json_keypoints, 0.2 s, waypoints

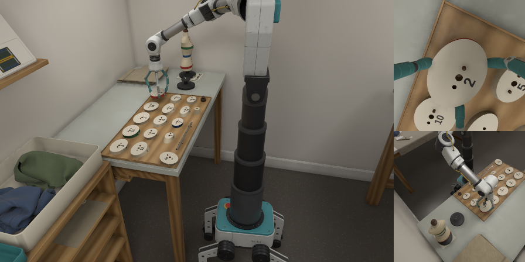R 546 -478 855, 0 0 -100, -97 22 0, 87, tips 0 -51 199, 43 26 199, -42 26 199. Base. Camera 60 1122 1652, 13 -83 -55, -99 -14 -3
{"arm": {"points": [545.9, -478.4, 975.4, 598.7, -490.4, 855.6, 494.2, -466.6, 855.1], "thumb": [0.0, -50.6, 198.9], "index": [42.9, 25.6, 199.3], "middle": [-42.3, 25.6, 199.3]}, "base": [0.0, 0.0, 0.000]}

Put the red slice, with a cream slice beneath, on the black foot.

{"arm": {"points": [554.3, -416.7, 983.2, 599.3, -427.0, 863.2, 509.4, -406.6, 863.2], "thumb": [0.0, -30.4, 197.1], "index": [20.6, 9.0, 195.3], "middle": [-20.3, 9.9, 195.3]}, "base": [0.0, -0.1, 0.000]}
